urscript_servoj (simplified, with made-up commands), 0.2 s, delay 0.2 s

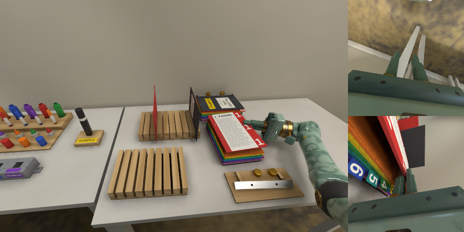R joints 43 35 14 45 145 -116 36, 577 -412 931, 49 87 -5, 0 6 100, 5. L joints -16 6 -13 119 38 -95 39, 294 149 662, 19 -22 -96, 8 97 -21, 28. Torso joints 287. Base. Head -12 37. Camera 172 -19 1336, 78 -17 -61, -21 -98 0
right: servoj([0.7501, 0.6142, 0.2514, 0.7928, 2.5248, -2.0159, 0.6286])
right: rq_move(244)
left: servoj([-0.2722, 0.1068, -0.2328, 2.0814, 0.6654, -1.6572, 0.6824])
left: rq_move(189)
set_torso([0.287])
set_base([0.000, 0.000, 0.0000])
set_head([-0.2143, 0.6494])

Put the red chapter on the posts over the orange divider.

right: servoj([0.7403, 0.6167, 0.2484, 0.8150, 2.5081, -2.0045, 0.6278])
right: rq_move(254)
